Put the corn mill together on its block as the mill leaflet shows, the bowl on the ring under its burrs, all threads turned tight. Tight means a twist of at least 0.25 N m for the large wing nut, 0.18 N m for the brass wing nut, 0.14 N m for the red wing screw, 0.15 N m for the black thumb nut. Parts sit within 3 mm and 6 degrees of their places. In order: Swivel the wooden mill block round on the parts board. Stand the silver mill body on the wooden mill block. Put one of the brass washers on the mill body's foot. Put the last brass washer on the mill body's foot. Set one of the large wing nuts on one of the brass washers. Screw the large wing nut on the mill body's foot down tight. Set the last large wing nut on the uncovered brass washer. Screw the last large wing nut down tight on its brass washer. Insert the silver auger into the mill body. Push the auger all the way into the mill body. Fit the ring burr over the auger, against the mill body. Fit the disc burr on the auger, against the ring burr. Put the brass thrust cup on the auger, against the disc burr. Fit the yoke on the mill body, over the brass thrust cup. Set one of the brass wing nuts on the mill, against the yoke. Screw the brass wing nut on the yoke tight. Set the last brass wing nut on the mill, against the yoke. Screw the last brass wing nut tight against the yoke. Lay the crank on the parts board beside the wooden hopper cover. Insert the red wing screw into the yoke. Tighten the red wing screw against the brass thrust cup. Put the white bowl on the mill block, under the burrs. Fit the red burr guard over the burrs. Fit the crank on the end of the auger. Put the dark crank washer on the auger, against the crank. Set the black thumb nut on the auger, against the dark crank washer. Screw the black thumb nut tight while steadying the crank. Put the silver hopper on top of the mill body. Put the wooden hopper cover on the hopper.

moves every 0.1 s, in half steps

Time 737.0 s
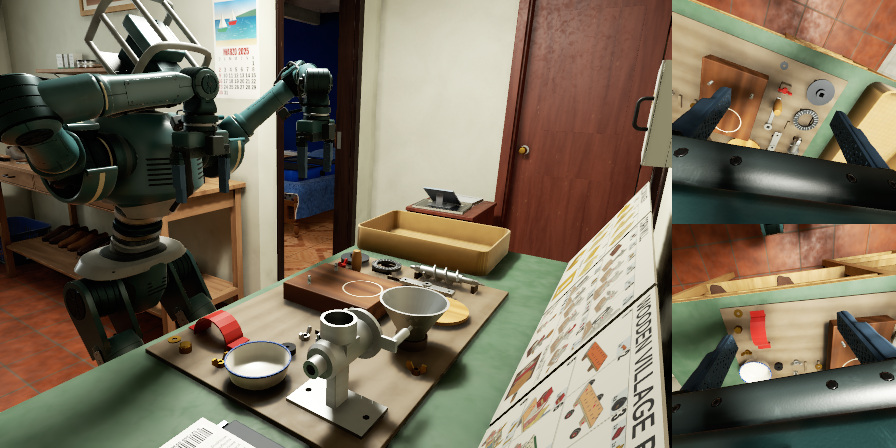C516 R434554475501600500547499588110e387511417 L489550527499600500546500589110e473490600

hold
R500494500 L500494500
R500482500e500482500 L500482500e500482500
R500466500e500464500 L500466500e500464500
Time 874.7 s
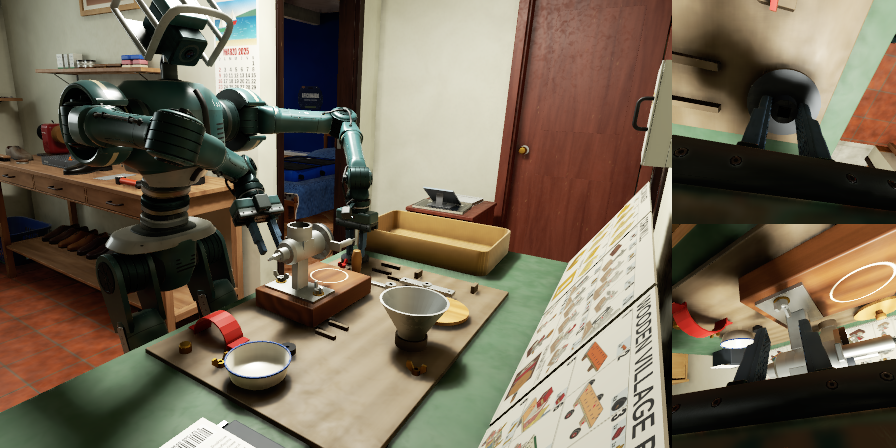C516 R467586488541574447580498560033e431522447 L517610548499600501419499558027e507522614

L500498500500502500493
L500488500
L500476500500500500500
L500468500
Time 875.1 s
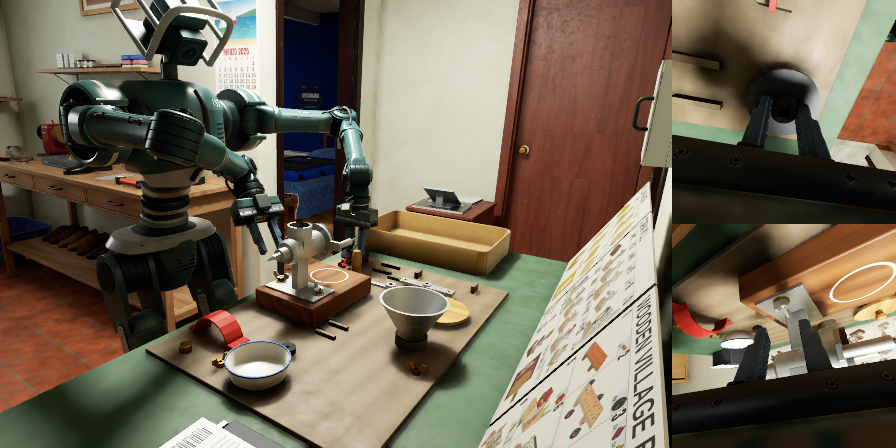C516 R467586488541574447580498560033e431522447 L517607548499600501419499559027e507522614

L500466500
L500478500
hold
hold
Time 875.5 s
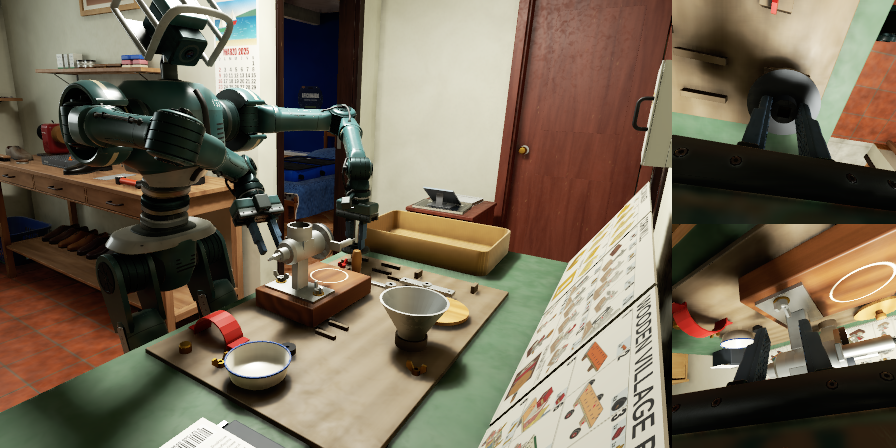C516 R467586488541574447580498560033e431522447 L517604548499600501419499559027e506520616

L497470485488500510500
L493442467475500518500
L489434452461500527500
L487444443453500534500e487504525
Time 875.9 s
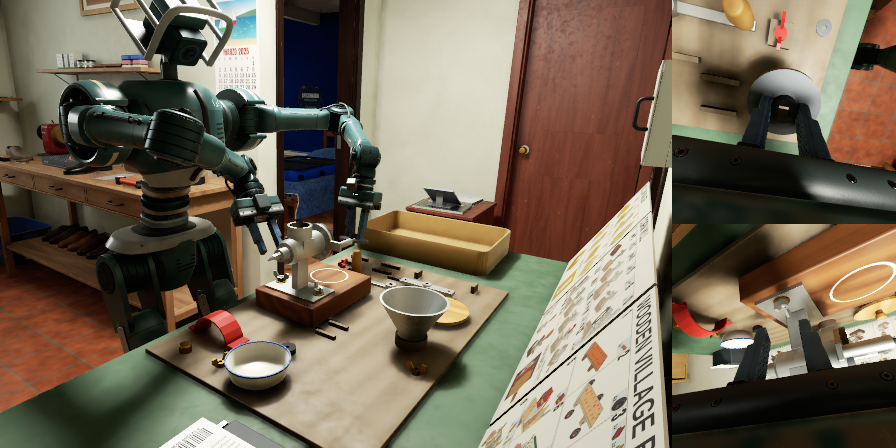C516 R467586488541574447580498560033e431522447 L515594540484597481419498559027e505519619

L487452439448498538500e493512519
L488456437447498538500e494520511
L487462439447500538500
L487464439447500538500
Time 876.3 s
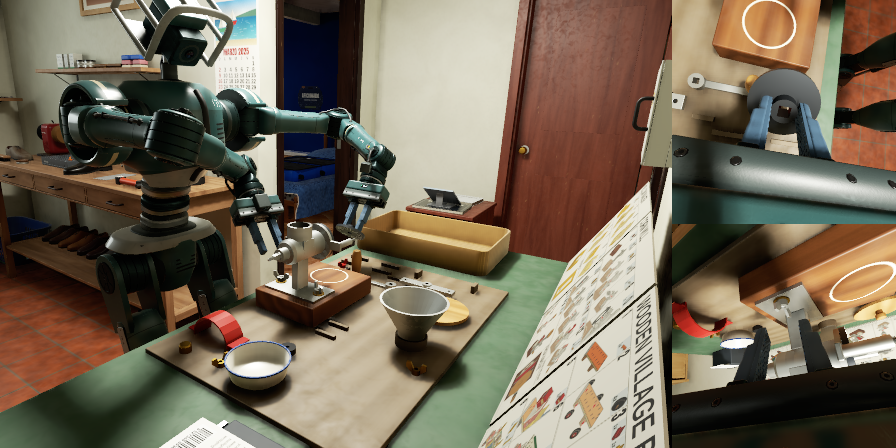C516 R467586488541574447580498560033e431522447 L513586529463579451419498559027e504523622

L488470442448500538500
L489474443448498538500
L488480444448498538500
L488484444448500538500
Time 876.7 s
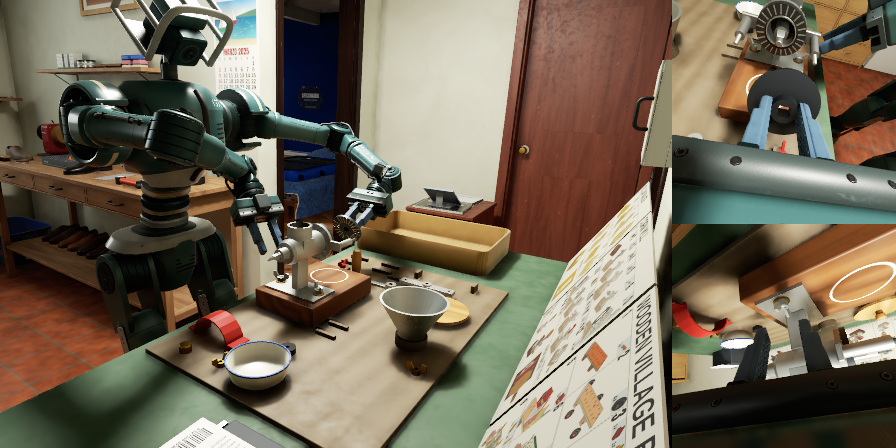C516 R467586488541574447580498560033e431522447 L510581516445539426419498559027e504534618

L490490445449500537500
L490496445450500535500e496574446
L480500447465498524500e499554450
L471500444478500516500
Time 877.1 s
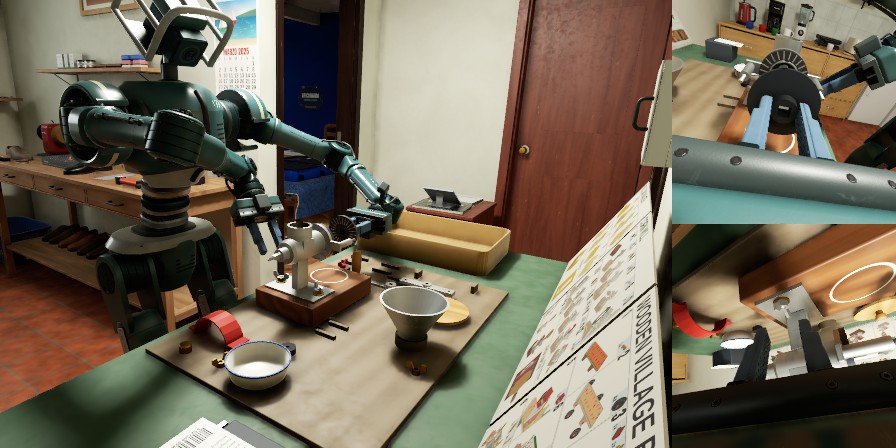C516 R467587488541574447580498560033e431522447 L507580504440503420420498560027e504548608

L463498442492500507500
L461498446
L473498466
hold
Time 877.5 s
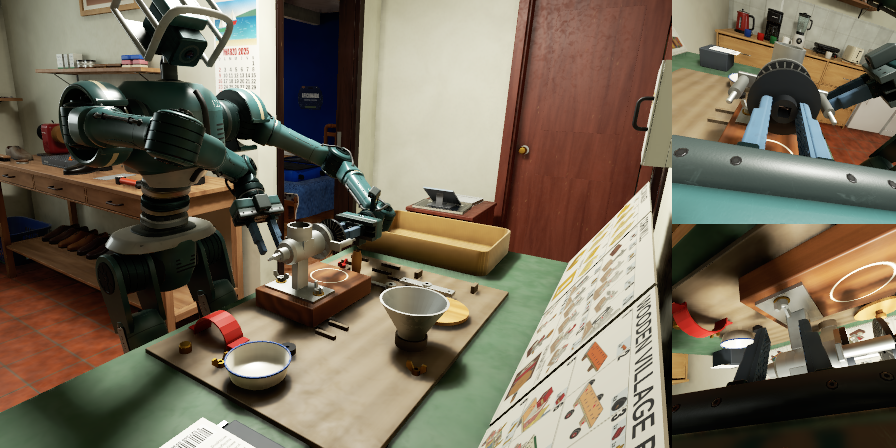C516 R467586488541574447580498560033e431522447 L500580495440500420420498560027e504552602

hold
hold
hold
L493500492
L486500484
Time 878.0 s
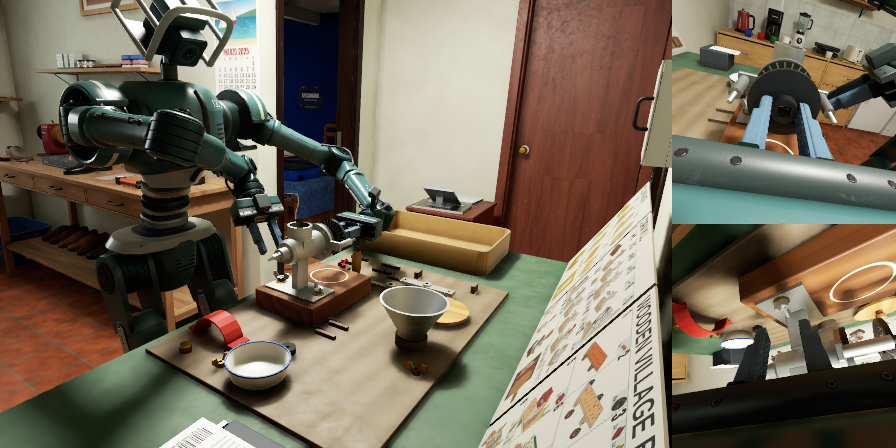C516 R467586488541574447580498560033e431522447 L500580495440500420420498560027e504552602

L483500480
L487500482
L489500483
L488500485
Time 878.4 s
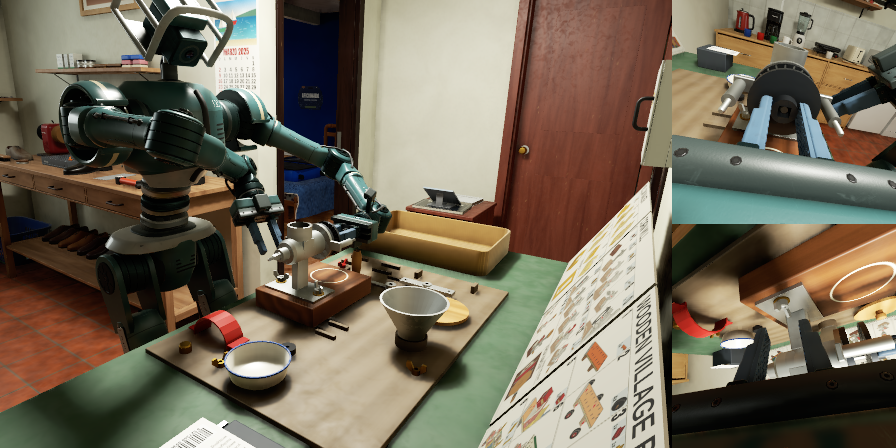C516 R467586488541574447580498560033e431522447 L497580491440500420420498560027e503553599

L488498485
L488498485
L492498489
hold
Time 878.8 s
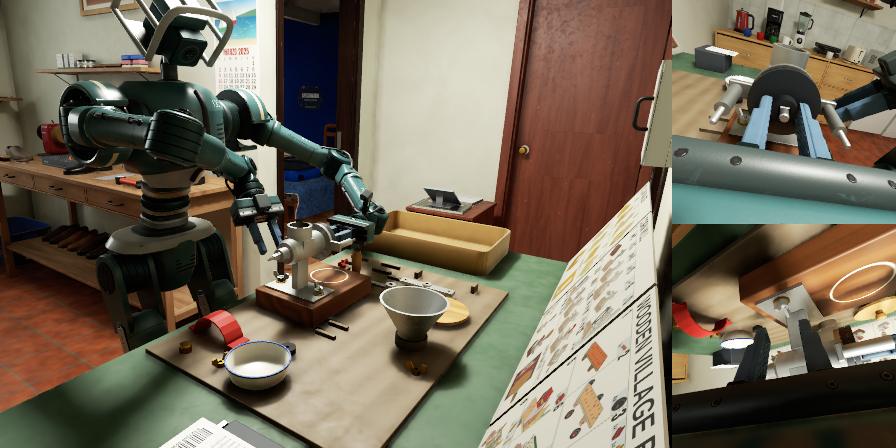C516 R467586488541574447580498560033e431522447 L495580488440500420420498560027e503554598

hold
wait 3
L497498501
hold
hold
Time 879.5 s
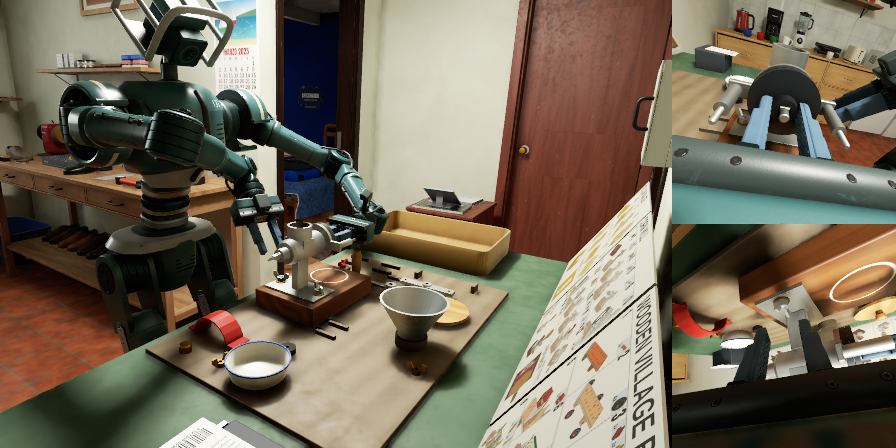C516 R467586488541574447580498560033e431522447 L495580488440500420420498560027e503554598

hold
L498500499500500500513
hold
hold
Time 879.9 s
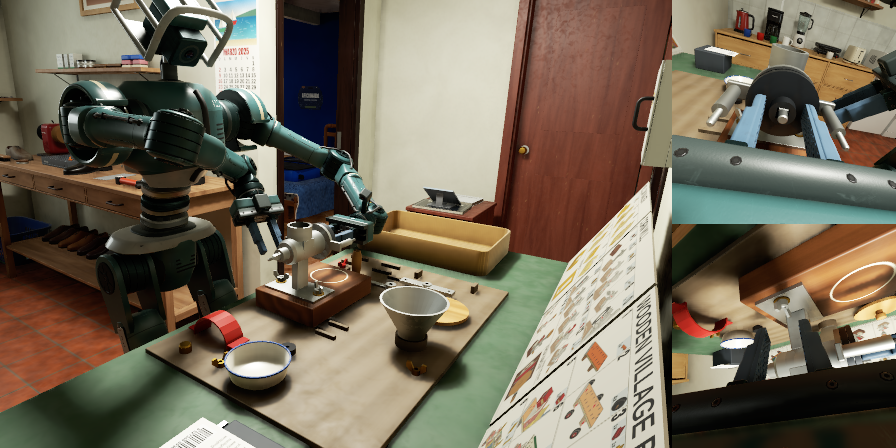C516 R467586488541574447580498560033e431522447 L495580488440500420420498560040e503554598

L502502501
L510500512
L523500530
L533500544
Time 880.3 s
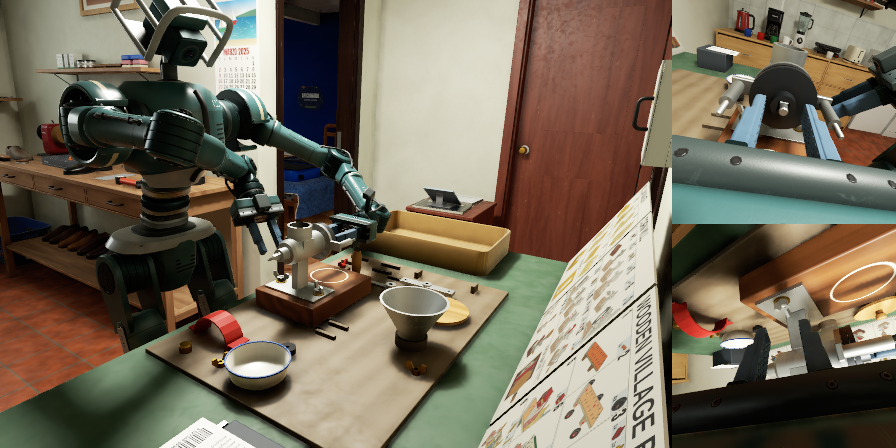C516 R467586488541574447580498560033e431522447 L498580492440501420420498560040e503553600

L534500547e501484528
L527500539
L515500519
hold
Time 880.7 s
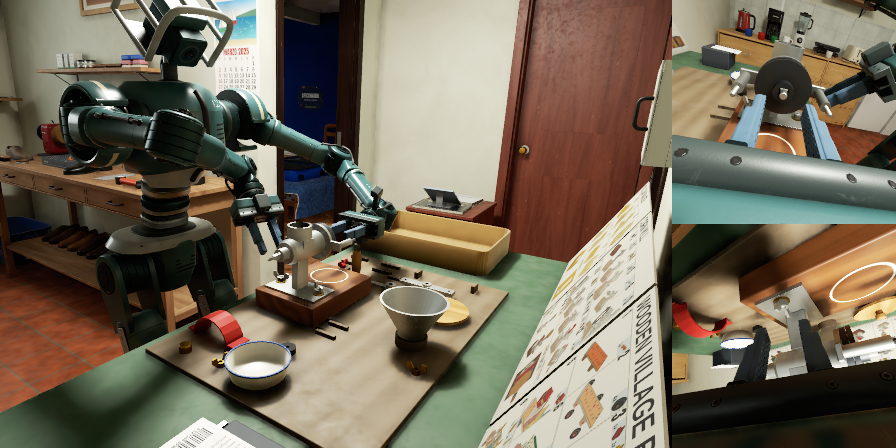C516 R467586488541574447580498560033e431522447 L502580498440500420420498560040e504551604

hold
hold
R467502524511500508500e505472507 L527492521e502500501
R435504547523500517500e509452514 L557482539e504486509
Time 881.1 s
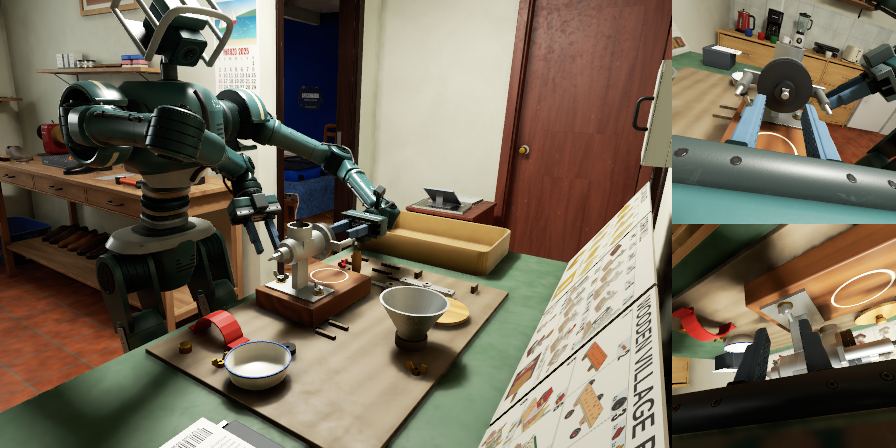C516 R463587491539578451580498560033e432521447 L506579500440500420420498560040e503551604

R415502559527500521500e506470510 L585464536e511476492
R414504561527500521500 L595448516e517472468
R415506559529500522500 L602438504
R419506555527500521500 L594442502
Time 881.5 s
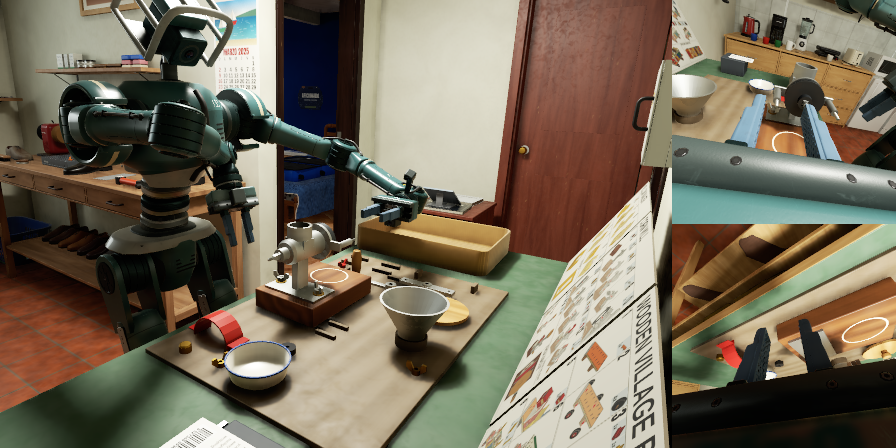C516 R447587502528590466580498560033e432519448 L523570504440501420420498560040e506546599

R447502536517500516500 L560462502
L522484500
hold
R500500500
hold
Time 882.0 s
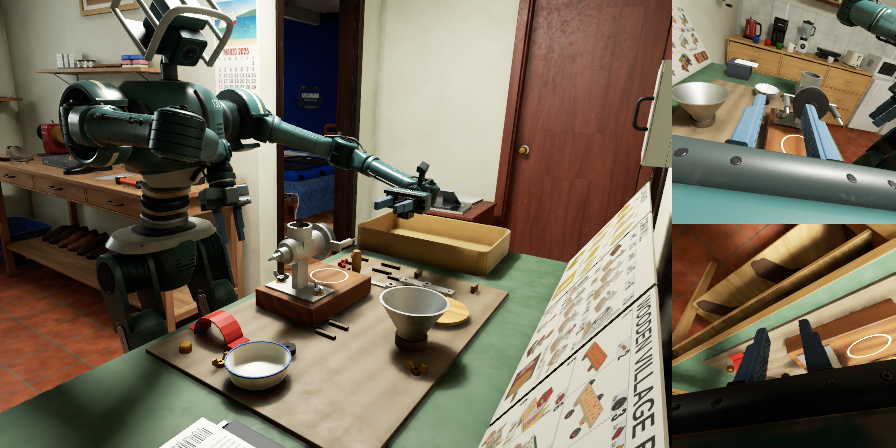C516 R441587506522594473580499560033e432521448 L531565504440500420420498560040e508544593

hold
L500502500
L501504498
hold
hold
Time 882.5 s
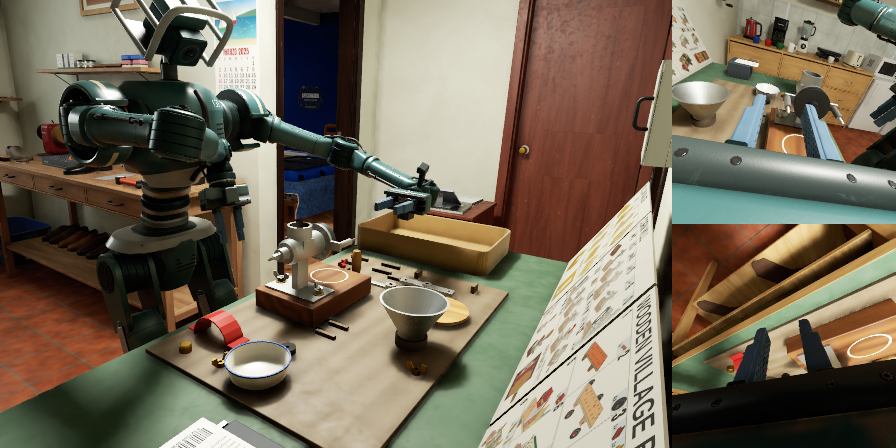C516 R441587506522594473580499560033e432521448 L531566504440500420420498560040e508544593

hold
B500498496
B501493485
B503486469
B504478454
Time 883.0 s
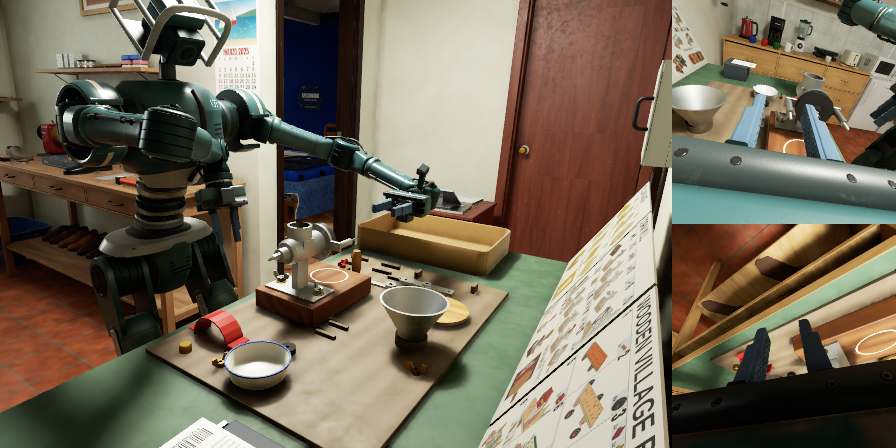C516 R438587502521594471582499557033e427521444 L528566496437500422422498563040e508544585

B504472441
B504468433
B505466428
B505465428
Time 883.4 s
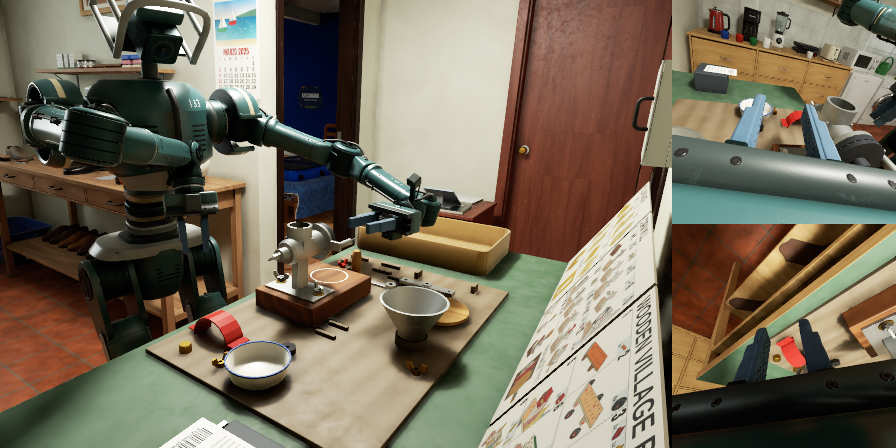C516 R423587483515594468591499541033e401521428 L510566460424500435435498576040e507544552

B504467432
B504471440
B503478452
B502485467
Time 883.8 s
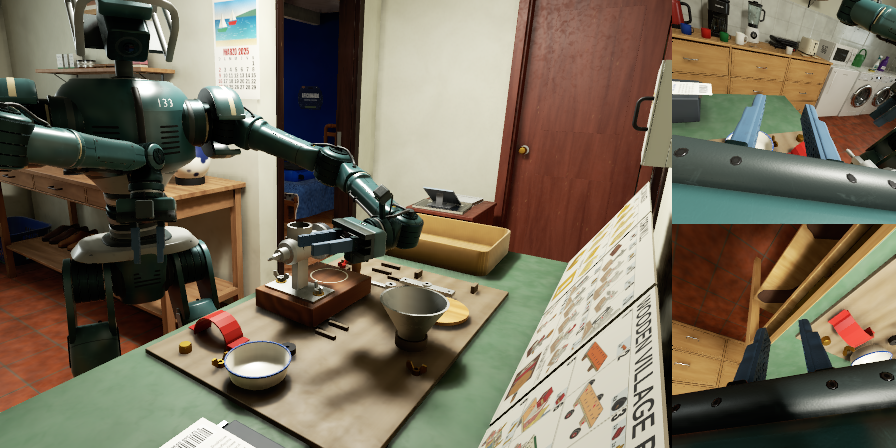C516 R405587467510594466597499524033e374521417 L487565430414501450450498586040e500544520

B501492483
hold
hold
hold
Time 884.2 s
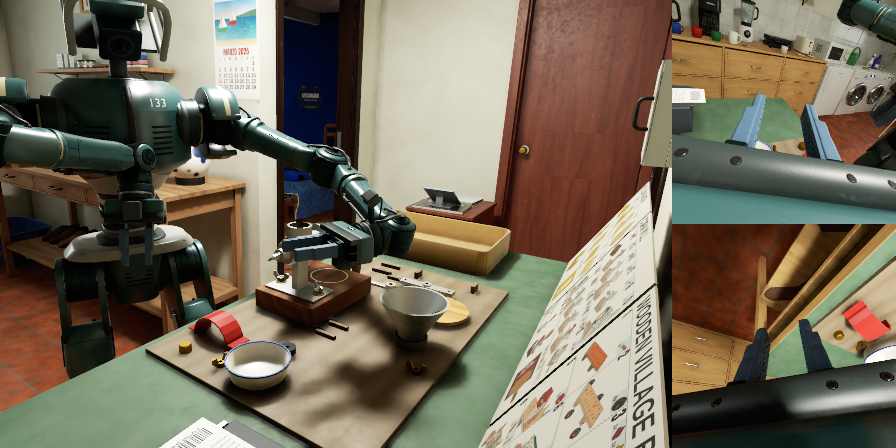C516 R402587465508594466598499521033e369521416 L483566425412500452452498588040e498544516

hold
hold
L475516500498502474500
L451534499494504447500
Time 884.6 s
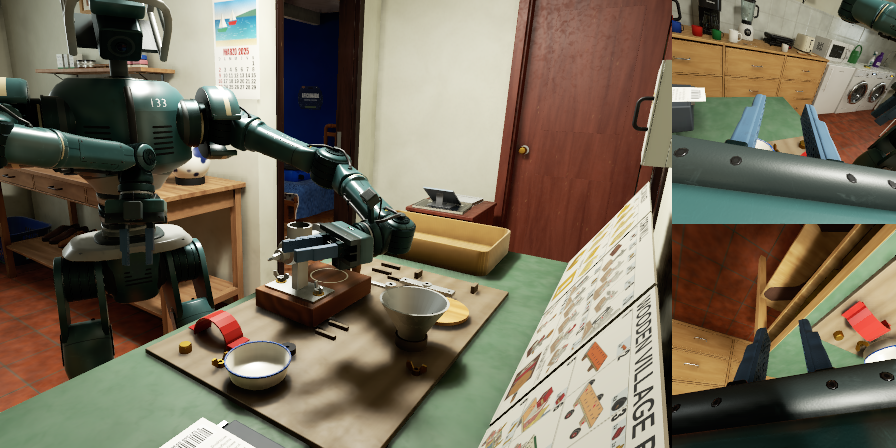C516 R402587465508594466598499521033e369521416 L481567425412506453453501588040e499543517

L439540500493508435500
L441542501493510435500
L443540502495514436500
L444540503495518436500
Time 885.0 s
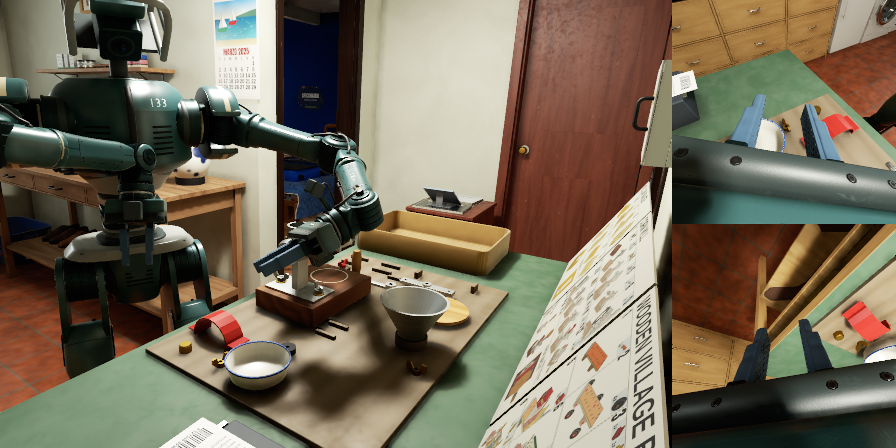C516 R402587465508594466598499521033e369521416 L470574425418538457463523590040e503535521

L444538503496520439500
L446538504499522441500e497448467
L446536504502526440500
L449534503504528441497
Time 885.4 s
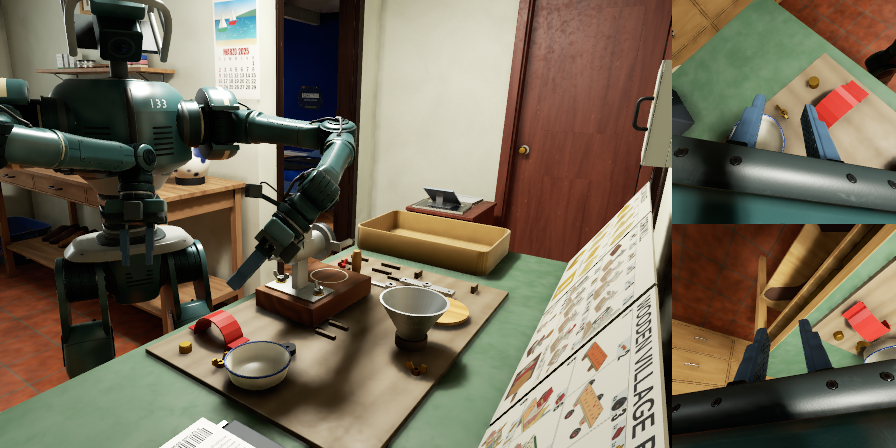C516 R402588465508594466598499521033e369521416 L459582426436569467490536593040e502525515

L448534504506530442500
L448534504508532446500
L448534504512534447500
L450532505513536448500
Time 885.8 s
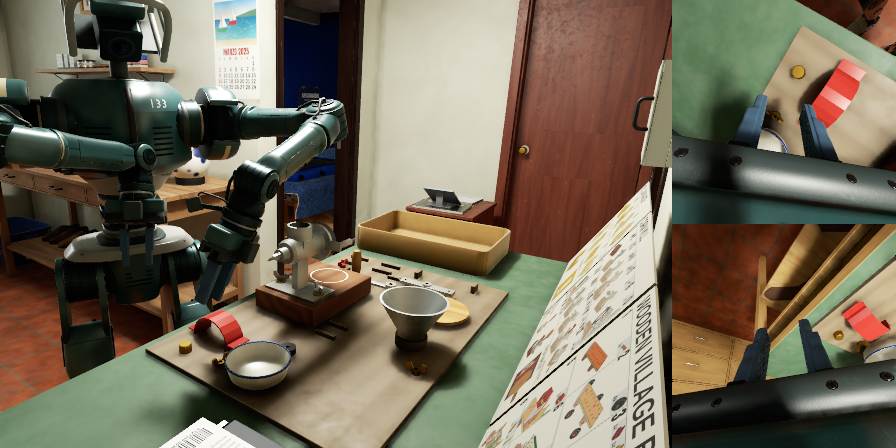C516 R402587465508594466598499521033e369521416 L446590427467593484530526592037e494515500

L450532505518536448500
L454532505518534453500
L467542503513524466500
L483552502507514481500e456512459
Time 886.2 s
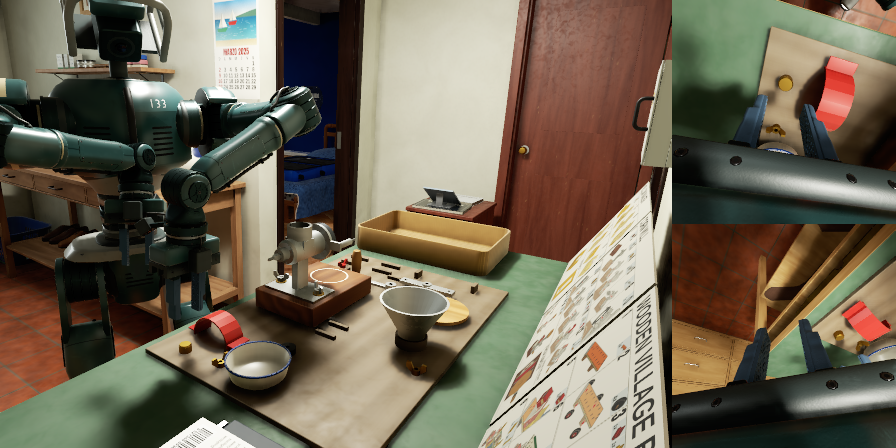C516 R401587465508594466598499521033e369521416 L437597428496600499555503583037e479511484

L492540503
hold
hold
hold
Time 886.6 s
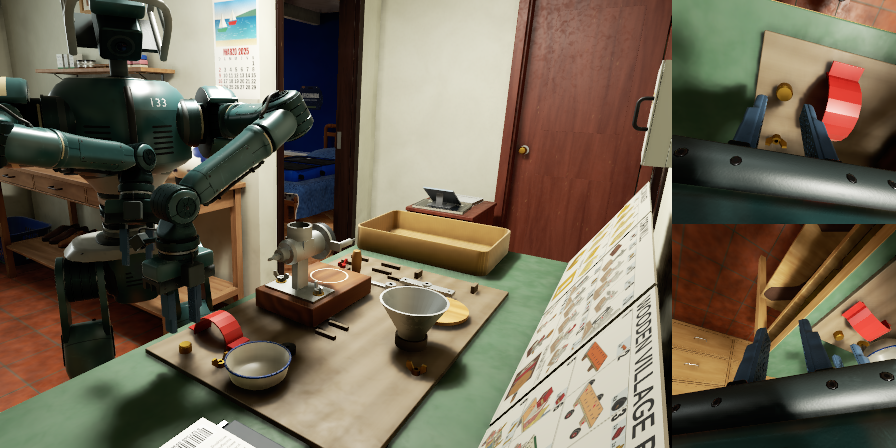C516 R402587465508594466598499521033e369521416 L436603428499600500557500582037e476513481

hold
L500500500
L502500501
hold
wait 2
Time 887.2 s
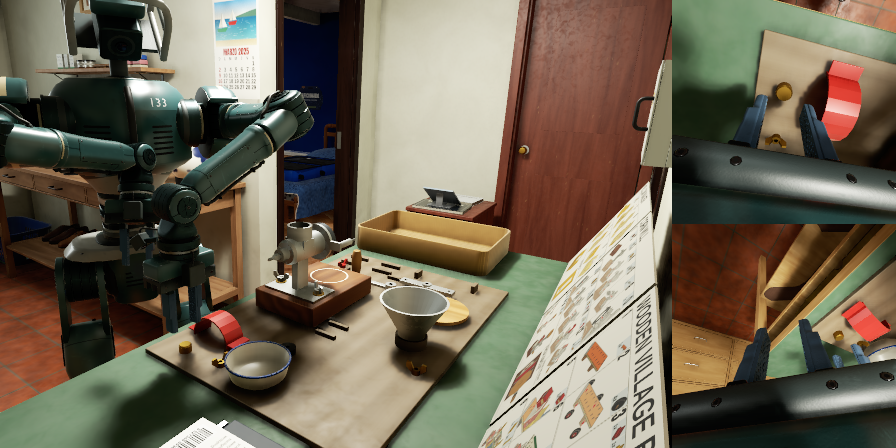C516 R402587465508594466598499521033e369521416 L436603428499600500557500582037e477513482

L500518500
L500538500
L499544502
L500536500
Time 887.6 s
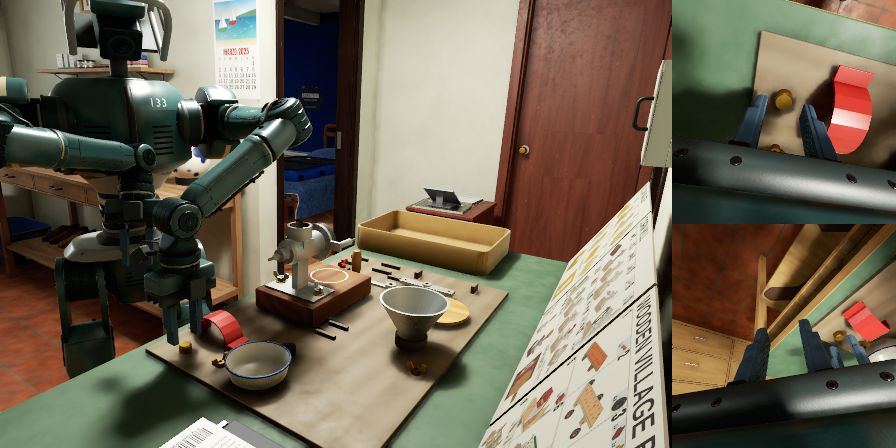C516 R402587465508594466598499521033e369521416 L436608429499600501557500582037e476517481

L500530500
L500526500
L500516500
L500506500
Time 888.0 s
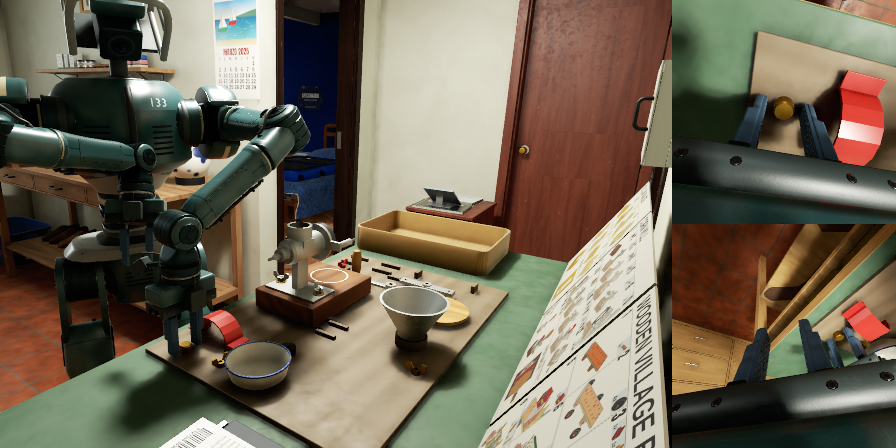C516 R402587465508594466598499521033e369521416 L436614429499600500557500582037e475520480

hold
L499500502500500500495
hold
hold
L500500500500500500495
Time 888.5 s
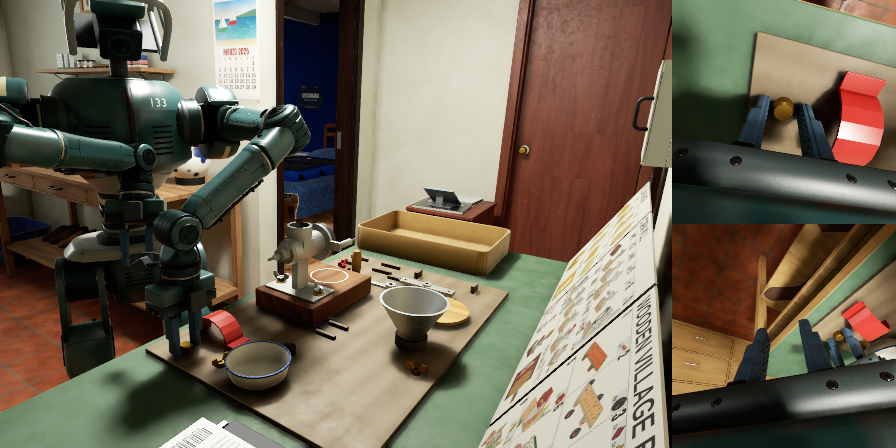C516 R402587465508594466598499521033e369521416 L436614429499600500557500582032e475520480

hold
L500500500500500500495
hold
L500500500500500500495
hold
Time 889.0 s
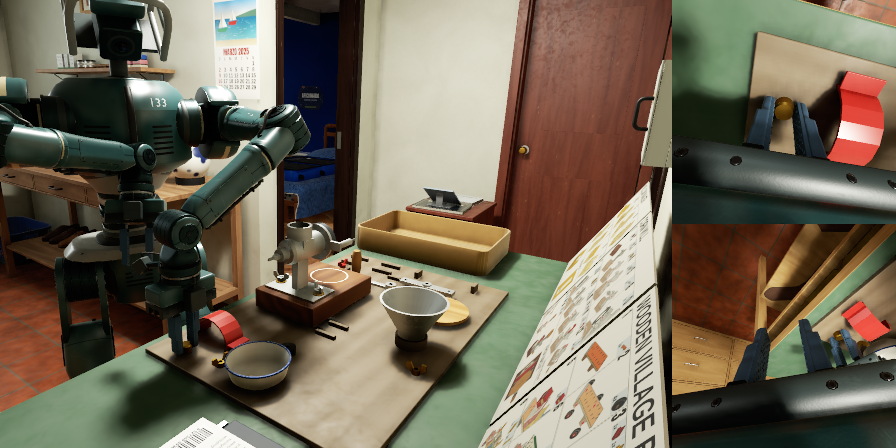C516 R402587465508594466598499521033e369521416 L436614429499600500557500582021e475520480

L500500500500500500495
L500498500
L500488500
L501476498
L501470498
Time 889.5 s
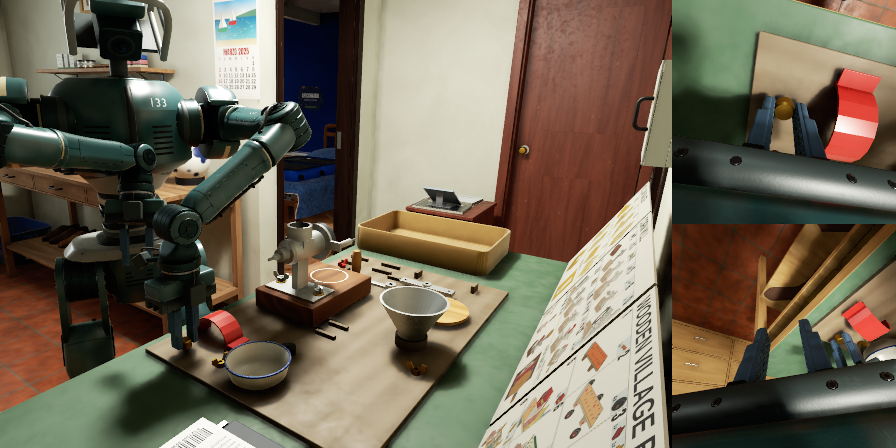C516 R402587465508594466598499521033e369521416 L436611429499600500557500582021e475518480

L500470500
L500482500
hold
L500500500
hold
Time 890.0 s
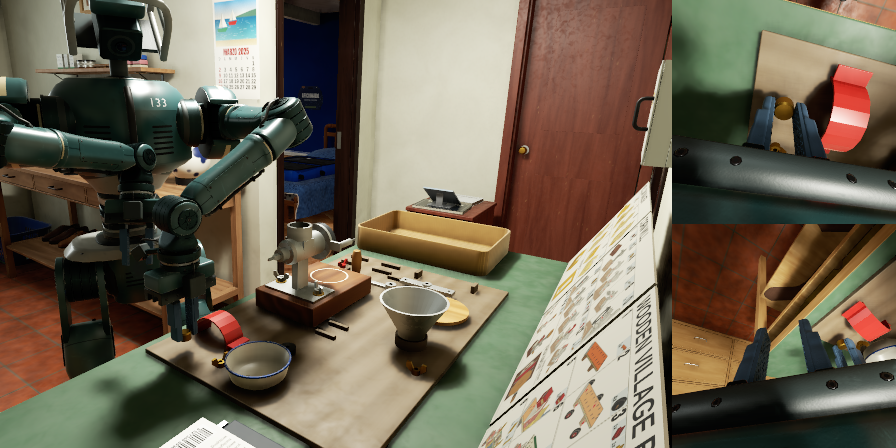C516 R402587465508594466598499521033e369521416 L436608429499600500557500582021e476516481

L500492500
L503462504499498502500
L509428509495494504500
L520404522491486509500
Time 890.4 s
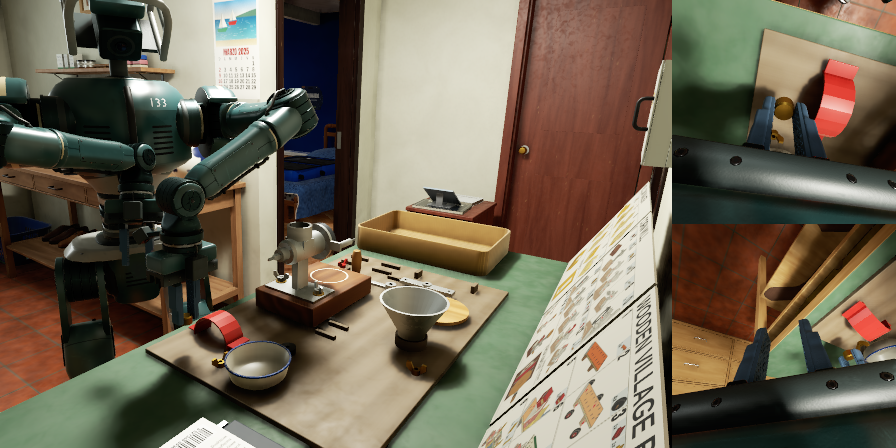C516 R402587465508594466598499521033e369521416 L437598430497600498555503584021e479512483

L533398533485480515500e561434577
L540396541482476518500
L540398544484474518500
L542400545482472522500
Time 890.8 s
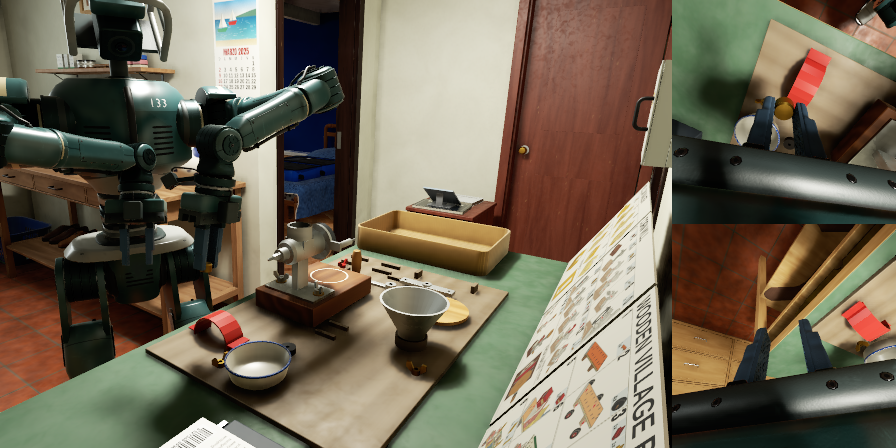C516 R402587465508594466598499521033e369521416 L445576438487598484538520590021e492499502

L545406548481470524500
L553412555481466528500
L555418558481466533500
L560428563480464539500e528534662
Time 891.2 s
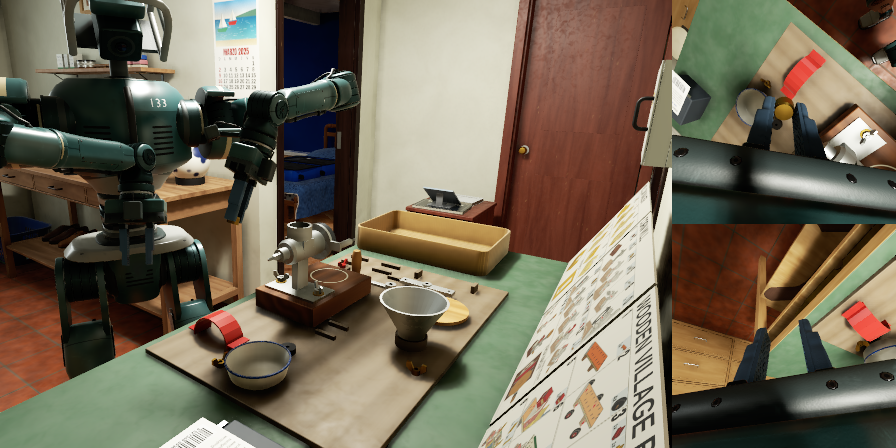C516 R402587465508594466598499521033e369521416 L456558449472589465509539592021e503500531

L562438566480464542500
L565448570481464544500
L567460571482466547500
L570476573482468552500
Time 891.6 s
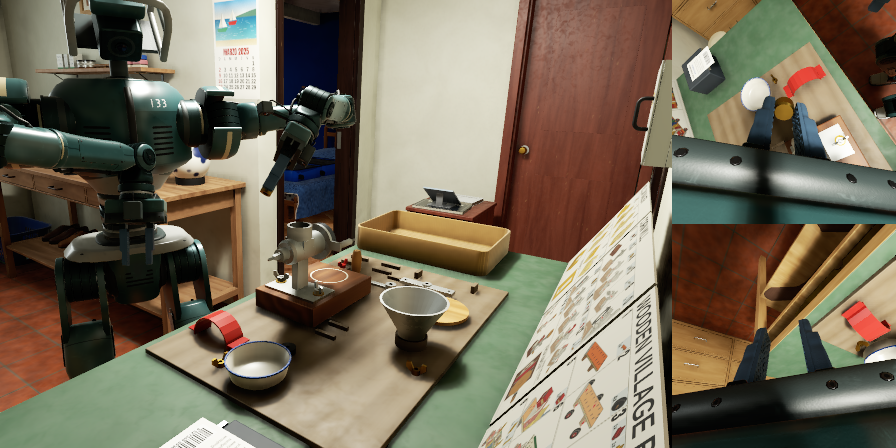C516 R402587465508594466598499521033e369521416 L470548464457571444471548583021e504512564

L570490573484470552500
L570506573486474553500
L568518572487476554500
L568534574488478557500e447546567
